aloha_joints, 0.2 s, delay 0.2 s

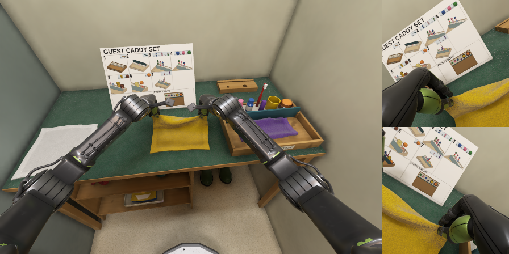R joints 44 14 -42 81 18 -60 36, 637 -45 88, 21 18 -96, 96 14 23, 1, tips 15 35 125, 20 51 126, 4 51 126, -13 46 122, -28 49 109. L joints 44 26 -45 92 14 -69 54, 624 145 101, 23 -10 -97, -96 -15 -22, 1, tips 16 -38 126, 22 -54 127, 4 -53 126, -13 -47 122, -27 -49 109. Torso joints 433. Base. Head 0 48. Camera 103 1 600, 67 0 -75, 0 -100 0
[0.774, 0.452, -0.783, 1.598, 0.249, -1.213, 0.946, 0.01, 0.016, -0.038, 0.126, 0.022, -0.054, 0.127, 0.004, -0.053, 0.126, -0.013, -0.047, 0.122, -0.027, -0.049, 0.109, 0.776, 0.237, -0.738, 1.418, 0.312, -1.047, 0.630, 0.01, 0.015, 0.035, 0.125, 0.020, 0.051, 0.126, 0.004, 0.051, 0.126, -0.013, 0.046, 0.122, -0.028, 0.049, 0.109, 0.433, 0.000, 0.000, 0.000, -0.001, 0.839]

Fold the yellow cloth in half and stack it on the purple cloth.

[0.828, 0.377, -0.790, 1.322, 0.302, -1.059, 0.858, 0.00, 0.017, -0.063, 0.116, 0.020, -0.038, 0.121, 0.004, -0.046, 0.122, -0.013, -0.048, 0.122, -0.027, -0.049, 0.109, 0.843, 0.156, -0.744, 1.154, 0.339, -0.932, 0.574, 0.00, 0.017, 0.060, 0.116, 0.020, 0.037, 0.120, 0.004, 0.042, 0.122, -0.013, 0.046, 0.122, -0.028, 0.050, 0.109, 0.433, 0.000, 0.000, 0.000, 0.000, 0.839]
